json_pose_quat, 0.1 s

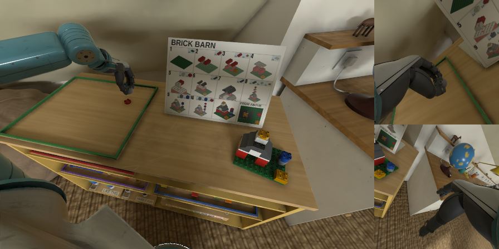R 455 -355 199, 0 0 -100, 100 0 0, 96, tips 15 -12 123, 21 106 124, 4 106 125. L 506 489 128, 0 1 -100, -90 -43 0, 23, tips 15 -27 124, 25 -65 125, 7 -66 125. Base. Head 32 49. Camera 229 41 457, 56 35 -76, 53 -85 0
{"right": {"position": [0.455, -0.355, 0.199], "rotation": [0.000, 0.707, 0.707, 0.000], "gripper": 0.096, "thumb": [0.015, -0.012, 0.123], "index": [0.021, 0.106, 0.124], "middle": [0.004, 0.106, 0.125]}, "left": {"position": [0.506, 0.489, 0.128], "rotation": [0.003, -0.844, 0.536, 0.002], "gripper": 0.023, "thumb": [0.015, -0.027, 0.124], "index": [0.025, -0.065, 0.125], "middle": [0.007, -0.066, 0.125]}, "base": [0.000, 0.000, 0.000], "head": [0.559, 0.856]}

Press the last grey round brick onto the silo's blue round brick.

{"left": {"position": [0.529, 0.428, 0.139], "rotation": [0.001, -0.815, 0.580, 0.000], "gripper": 0.009, "thumb": [0.018, -0.054, 0.114], "index": [0.022, -0.050, 0.120], "middle": [0.006, -0.052, 0.119]}}
